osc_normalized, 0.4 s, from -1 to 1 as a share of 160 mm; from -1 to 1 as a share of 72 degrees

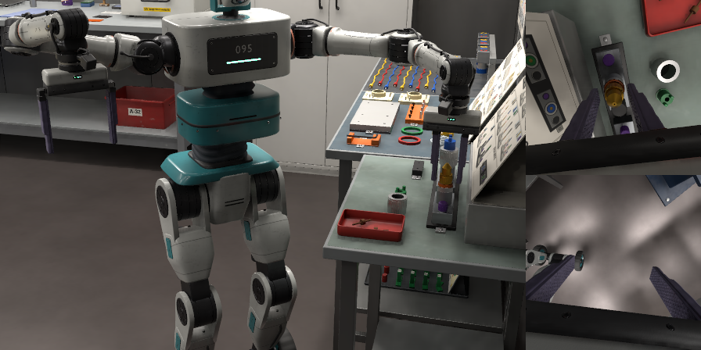R 342 -487 246, 0 0 -100, 0 -100 0, 128. L 608 322 109, 0 0 -100, -72 -69 0, 48. Base. Camera 1883 -815 771, -83 42 -37, 45 89 -1

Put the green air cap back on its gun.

[0.000, 0.000, 0.000, 0.000, 0.000, 0.000, -1.00, 0.001, 0.001, 0.119, 0.000, 0.000, 0.000, 0.25, 0.000, 0.000, 0.000]
